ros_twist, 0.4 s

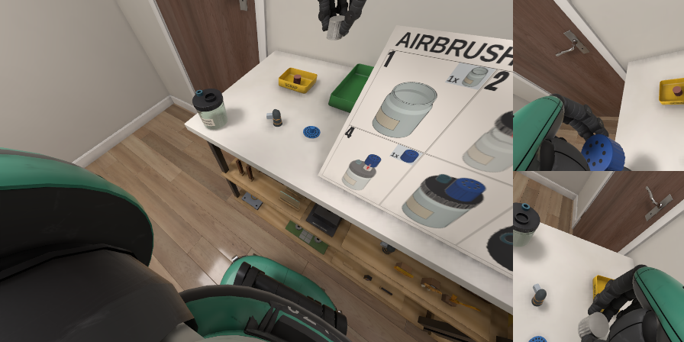R 551 78 269, 0 0 -100, 58 82 0, 19, tips 15 29 124, 21 64 126, 4 63 125, -13 58 121, -27 60 109. L 518 261 386, 0 1 -100, -90 -43 0, 34, tips 15 -22 124, 24 -70 125, 6 -71 125, -11 -44 56, -22 -42 51. Base. Head 26 46. Camera 167 35 392, 45 30 -84, 42 -90 -10

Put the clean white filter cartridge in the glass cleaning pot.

right_twist: {linear: {x: -0.109, y: 0.158, z: -0.139}, angular: {x: 0.00, y: 0.00, z: 0.00}}
right_gripper: {position: 0.005}
right_thumb: {thumb_x: 0.000, thumb_y: 0.000, thumb_z: 0.000}
right_index: {index_x: 0.000, index_y: 0.000, index_z: 0.000}
right_middle: {middle_x: 0.000, middle_y: 0.000, middle_z: 0.000}
right_ring: {ring_x: 0.000, ring_y: 0.000, ring_z: 0.000}
right_little: {little_x: 0.000, little_y: 0.000, little_z: 0.000}
left_twist: {linear: {x: 0.000, y: 0.000, z: 0.000}, angular: {x: 0.00, y: 0.00, z: 0.00}}
left_gripper: {position: 0.018}
left_thumb: {thumb_x: 0.000, thumb_y: 0.000, thumb_z: 0.000}
left_index: {index_x: 0.000, index_y: 0.000, index_z: 0.000}
left_middle: {middle_x: 0.000, middle_y: 0.000, middle_z: 0.000}
left_ring: {ring_x: 0.000, ring_y: 0.000, ring_z: 0.000}
left_little: {little_x: 0.000, little_y: 0.000, little_z: 0.000}
cmd_vel: {linear: {x: 0.000, y: 0.000}, angular: {z: 0.000}}
head: {pan: 0.00, tilt: 0.00}
